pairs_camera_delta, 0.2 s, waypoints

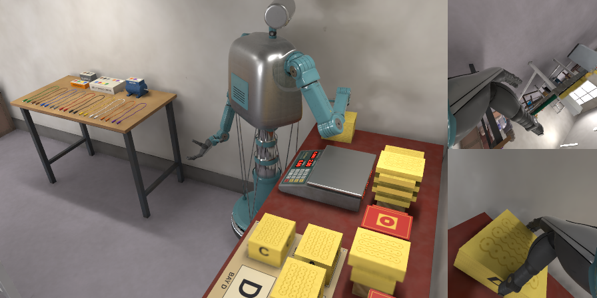R 656 -182 2105, 7 83 56, 41 -54 74, 96, tips 16 -26 116, 21 117 118, 4 116 119. L -195 4 2222, -86 -7 -51, 28 -89 -35, 96, tips 15 12 123, 21 -106 124, 4 -106 125. Base. Camera 1933, -7 -84 -54

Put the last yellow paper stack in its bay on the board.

R: position x=+0 y=+3 z=+2 rotation rx=-0.5 ry=-0.1 rz=+0.3 thumb thumb_x=+0 thumb_y=+24 thumb_z=+8 index index_x=+0 index_y=-18 index_z=+7 middle middle_x=+0 middle_y=-10 middle_z=+2 | L: position x=+0 y=+0 z=+0 | base forward=+0 left=+0 turn_left=+0.0
